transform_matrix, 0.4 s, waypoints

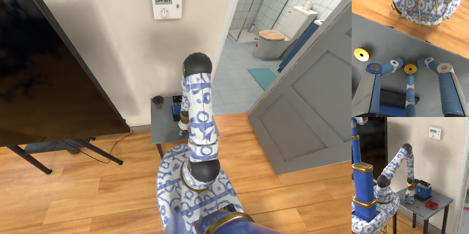R 372 -72 675, 0 0 -100, 38 93 0, 38, tips 0 -27 147, 24 13 147, -23 13 146. Base. Camera 7 127 1476, 53 -19 -83, -34 -94 0
matrix: -0.926 0.376 -0.002 0.372 0.376 0.926 0.001 -0.072 0.003 0.000 -1.000 0.675; gripper: 0.038; thumb: 0.000 -0.027 0.147; index: 0.024 0.013 0.147; middle: -0.023 0.013 0.146
base: 0.000 0.000 0.000

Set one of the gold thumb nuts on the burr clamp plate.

matrix: -0.926 0.377 -0.004 0.372 0.377 0.926 0.000 -0.072 0.004 -0.002 -1.000 0.673; gripper: 0.022; thumb: 0.000 -0.018 0.147; index: 0.017 0.010 0.147; middle: -0.016 0.010 0.146
